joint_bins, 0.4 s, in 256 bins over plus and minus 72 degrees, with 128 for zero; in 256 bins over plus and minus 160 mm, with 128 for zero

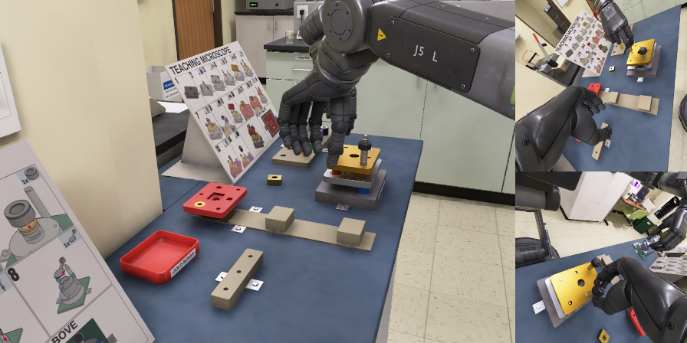R joints 90 19 -73 76 116 -89 -63, 460 -1 143, -1 0 -100, -54 84 1, 19, tips 14 27 124, 24 60 126, 6 62 125, -10 43 56, -22 41 51. L joints 139 77 -119 114 111 -64 -11, 419 300 202, 0 0 -100, -71 71 0, 36, tips 15 -21 124, 21 -72 125, 4 -72 125, -12 -73 122, -27 -75 109. Torso joints 254. Base. Camera 265 906 439, 36 -84 -40, -92 -38 -2

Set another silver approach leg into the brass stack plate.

127 128 127 128 127 128 128 11 128 128 128 128 128 128 128 128 128 128 128 128 128 128 128 128 128 128 128 128 128 128 95 128 128 128 128 128 128 128 128 128 128 128 128 128 128 128 128 128 128 128
